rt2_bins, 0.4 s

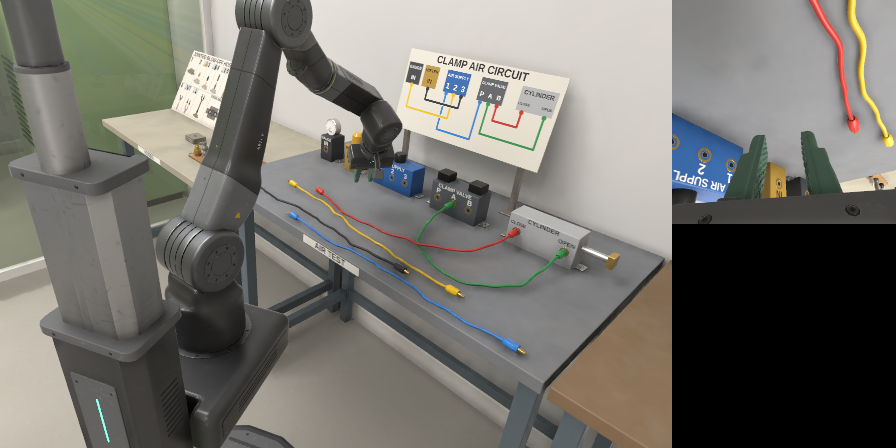R 604 -144 94, 48 29 -83, -53 85 -1, 28. Base. Camera -554 -466 603, 83 28 -48, 34 -94 4

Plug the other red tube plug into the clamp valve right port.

0 144 203 126 127 130 180 190 128 128 128
